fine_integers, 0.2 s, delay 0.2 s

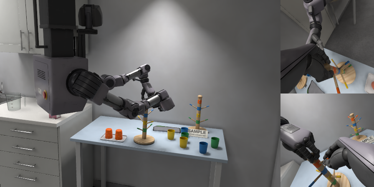R 700 108 1092, -22 88 -42, 97 24 0, 0, tips 16 41 124, 21 55 125, 5 53 125, -12 43 56, -28 40 51. L 681 177 1112, -3 21 -98, -13 97 21, 26, tips 17 -26 124, 22 -64 124, 5 -70 125, -12 -42 56, -27 -39 52. Base. Camera -418 -1198 1568, 59 78 -22, 80 -60 3
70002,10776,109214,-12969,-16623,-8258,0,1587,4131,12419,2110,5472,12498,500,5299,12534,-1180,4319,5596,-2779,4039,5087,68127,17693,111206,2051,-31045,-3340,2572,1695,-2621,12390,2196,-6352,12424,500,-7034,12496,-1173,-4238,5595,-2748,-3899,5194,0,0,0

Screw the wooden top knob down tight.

69977,10763,109217,-12954,-16624,-8243,0,1657,5638,11810,2005,4721,12202,500,4500,12083,-1172,4328,5599,-2761,4050,5089,68140,17588,111198,2046,-31042,-3341,1072,1369,-4084,11996,2230,-6328,12404,500,-6349,12312,-1156,-4202,5606,-2751,-4011,5080,6,-13,-2
